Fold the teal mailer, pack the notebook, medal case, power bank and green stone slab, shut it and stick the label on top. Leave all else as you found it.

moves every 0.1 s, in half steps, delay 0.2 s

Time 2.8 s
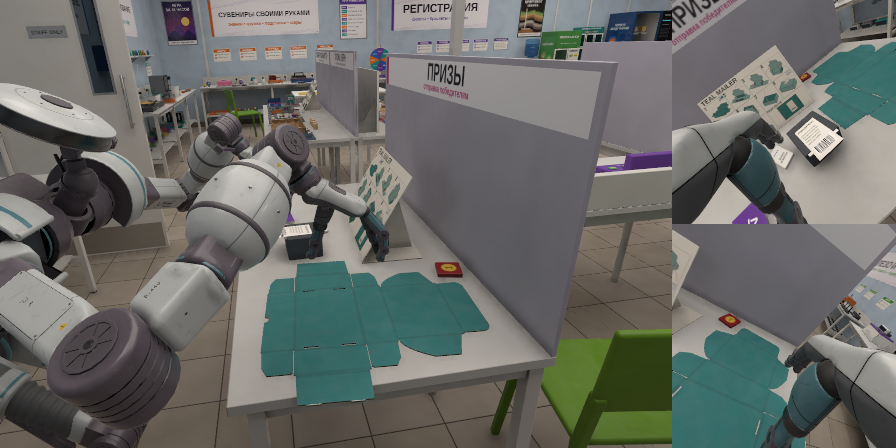C523 R502602450500600500600500498119t521486652i530630654m506630655e429591354 L440614581501600500400501501119t521514652i530370654m506370654e349630644

hold
R500496500 L500496500
R500488500e503508507 L500488500e493482503
R498478500e504510513 L500478500e489468506
R498468500e503502515 L498468500e487454506
R498460500e501490516 L498462500e487450506
R500450500e499478516 L500452500e489440506
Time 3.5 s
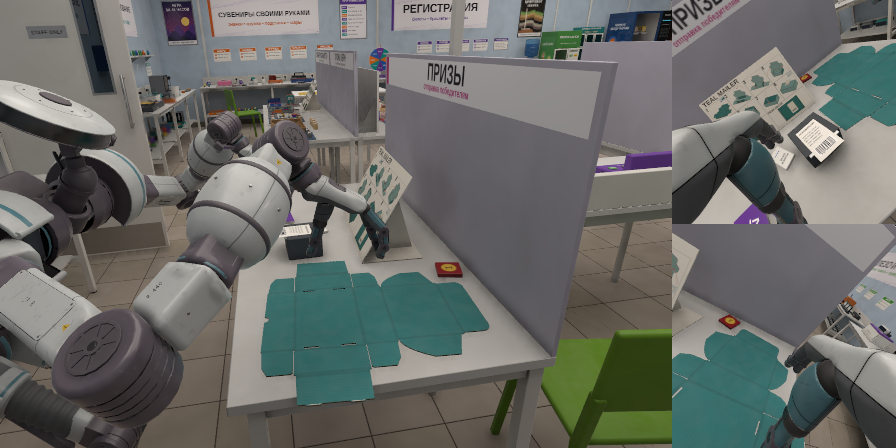C523 R502600450500600500600500499119t521486652i530630654m506630655e429592356 L440611581501600500400501501119t521514652i530370654m506370654e348627645

R500444500e499472516 L500444500500500498500e489432506
R500442502e501470516 L500440500e490428508
R500444502e501468516 L500444500e493432507
R500450500e498468512 L500452500e493442505
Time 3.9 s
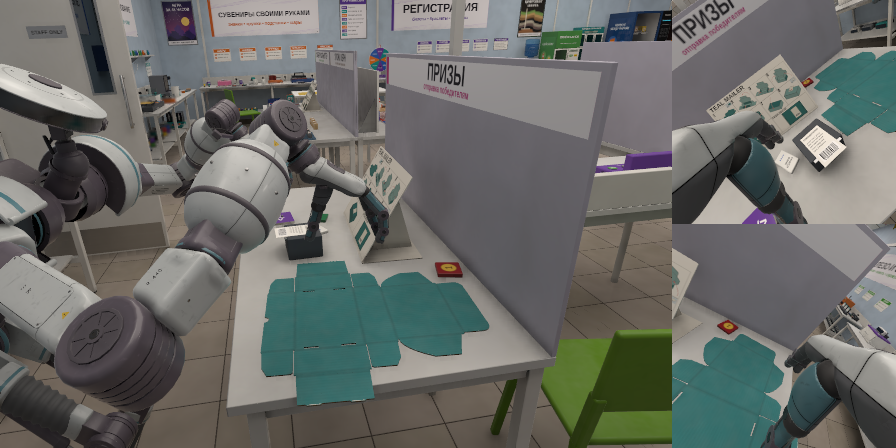C523 R502588450500600500600500499119t521486652i530630654m506630655e430587360 L440600581502600500400502501119t521514652i530370654m506370654e345610647

R502454500500500498500e498468510 L500454500e493448503
R500458500e496470507 L500458500e494452501
R500456500e496466509 L500456500e494450501
R500454500e498464510 L500454500e493446503
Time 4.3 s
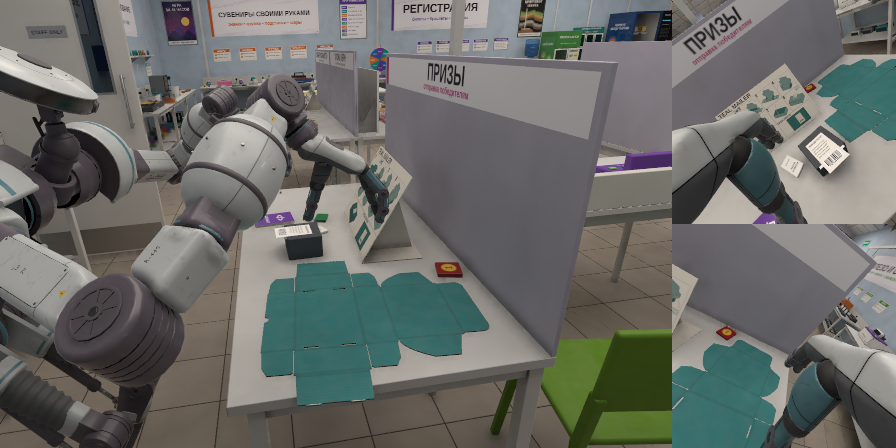C523 R502578450500600500600500499119t521486652i530630654m506630655e429580362 L440590581502600500400502501119t521514652i530370654m506370654e344599648

R500452500e500462510 L500452500e495444503
R500454500e498466510 L500454500e495448503
R500454500e498464510 L500454500e496448501
R500452500e498462510 L500452500e496446501
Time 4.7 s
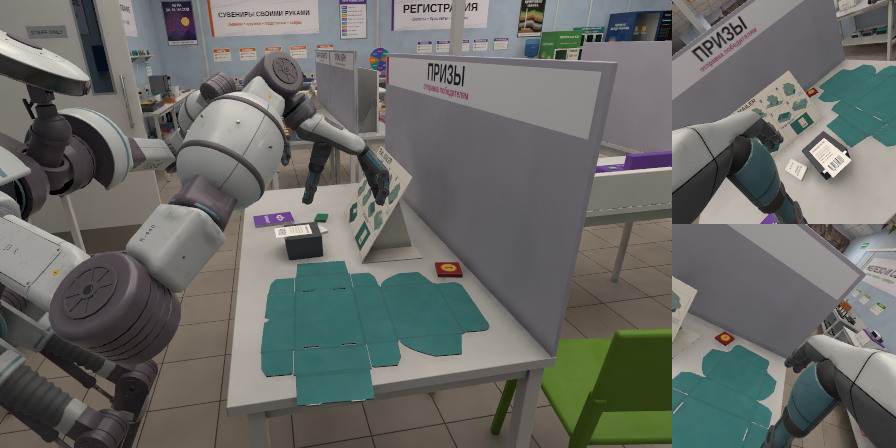C523 R502570450501600500600499499119t521486652i530630654m506630655e429575363 L440582581502600500400502501119t521514652i530370654m506370654e343590648

R500456500e496462509 L500454500e496450501
R500452500e498462510 L500452500e494446501
R500450500e496460509 L500452500e494446501
R500450500e496458509 L500452500e493444503
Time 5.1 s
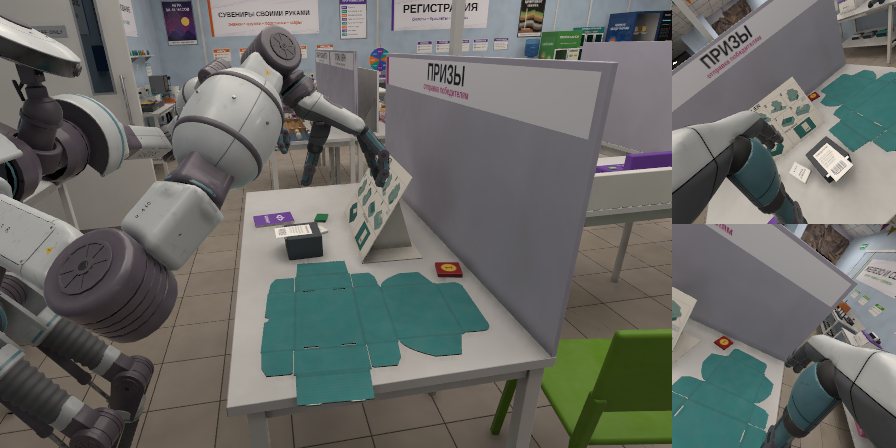C523 R502560450500600500600500499119t521486652i530630654m506630655e428567365 L440572581502600500400502501119t521514652i530370654m506370654e342579648

R500454500e494462509 L500454500e494448501
R500454500e494462511 L500454500e491446502
R500452500e494460511 L500452500e489442502
R500454500e492462511 L500454500e489440502
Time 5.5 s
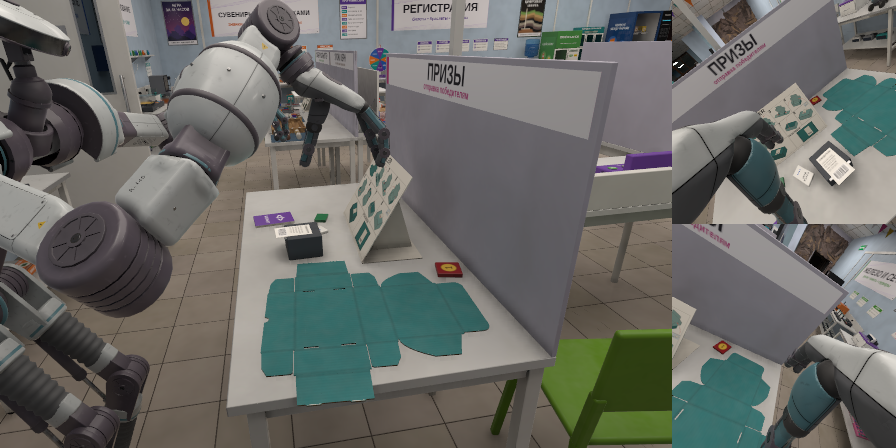C523 R502549450501600500600499499119t521486652i530630654m506630655e427557368 L440561581502600500400502501119t521514652i530370654m506370654e341565649

R500460500e489466512 L500458500e489444502
R500468500e487470512 L500466500e488452500
R500482500e486478511 L502476500e488460500
R502494500e491494513 Le490472500
